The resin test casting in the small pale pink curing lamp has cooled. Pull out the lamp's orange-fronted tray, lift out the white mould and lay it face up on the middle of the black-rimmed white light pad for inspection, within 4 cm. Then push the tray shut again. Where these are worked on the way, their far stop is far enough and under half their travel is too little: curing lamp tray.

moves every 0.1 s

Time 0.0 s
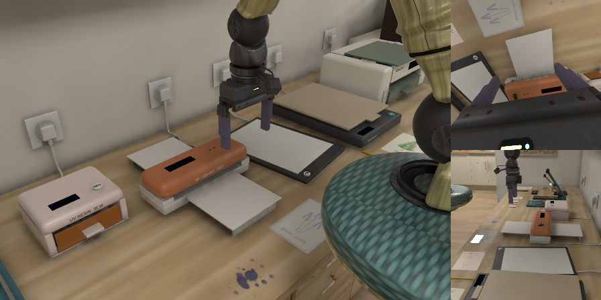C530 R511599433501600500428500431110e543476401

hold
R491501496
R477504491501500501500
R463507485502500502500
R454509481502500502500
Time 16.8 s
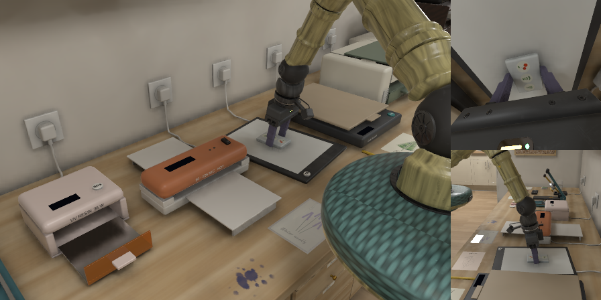C530 R537642507486598511437500422057e565519460

hold
hold
hold
R500499499
R498500499
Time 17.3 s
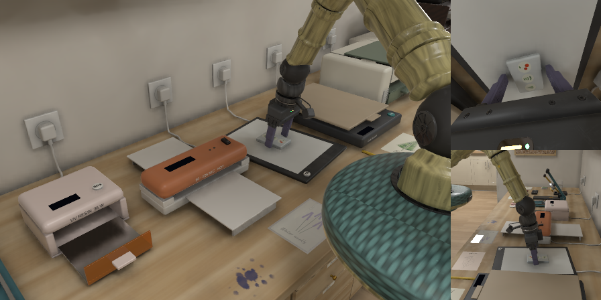C530 R537641507486598511437500422078e566519460

R498500500
R499500500
R499495499
R499481498
R498466496
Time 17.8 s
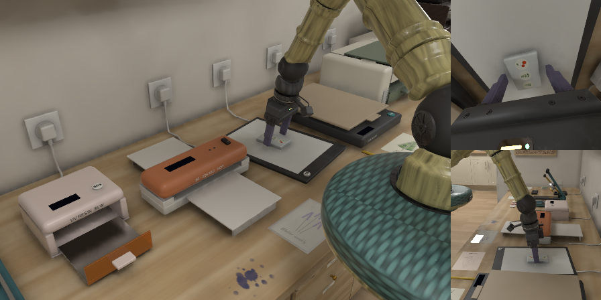C530 R536638507486598511437500422078e565517459

R497454492
R492451485
R485456473
R479467463500501500460
R474481457500502500460
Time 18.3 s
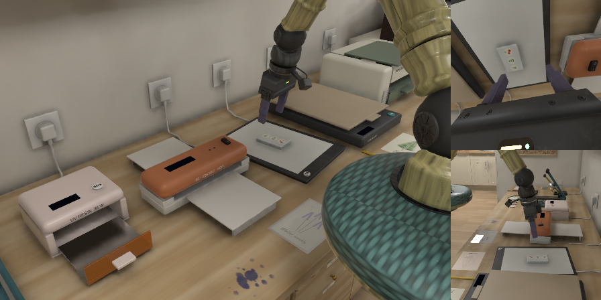C530 R530615495486598511437500422075e563497445

R472493454499503500460
R471499452499502500460
R471500452500502500465
R470500451500502500500
R470500451
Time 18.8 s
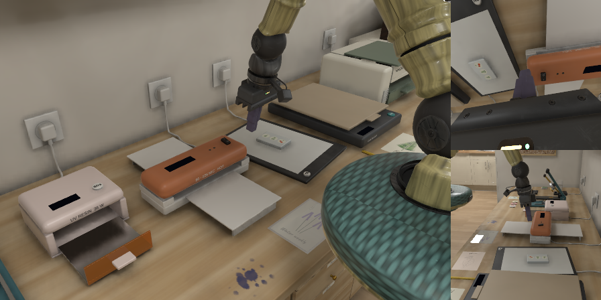C530 R514614470487598512434500425000e548489430

R470500451500502500500
R470500450
R469499450499502500500
R471499451
R472499450500502500500
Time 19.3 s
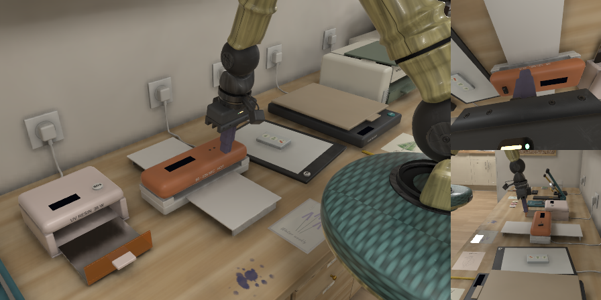C530 R499614443487598512431500428000e533486412

R470500450500502500500
R468502450500502500500
R469503451500502500500
R470504451
R470506451
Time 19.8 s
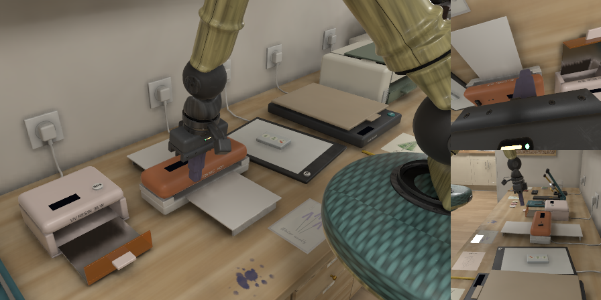C530 R484614419488598513428500430000e520487389

R471509451499500500500
R471511452
R471513452
R472513453
R475513455
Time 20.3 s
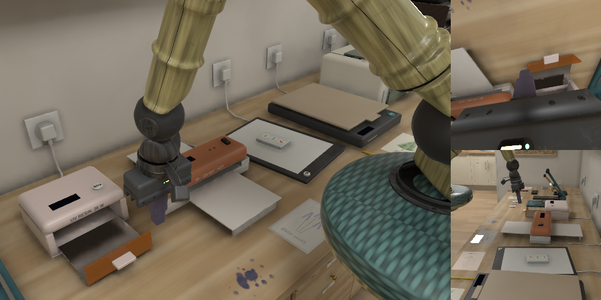C530 R467621390488599512428500430000e510495368

R478512463
R483509475
R489506483
R495502492
hold
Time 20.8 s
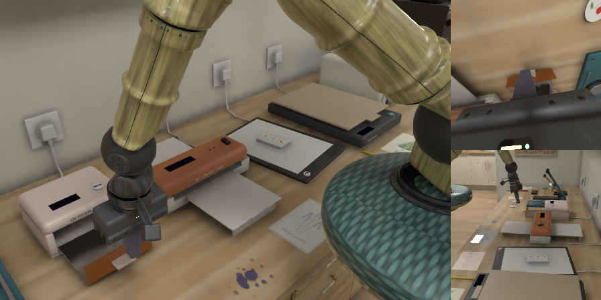C530 R459626377488598513428500430000e506501357

hold
hold
hold
R500500499
R501500499
R503500499
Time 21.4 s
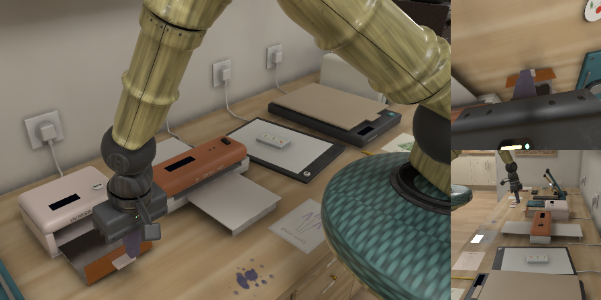C530 R459626377488598512428500430000e506501357

hold
hold
hold
R500500500
R499504500
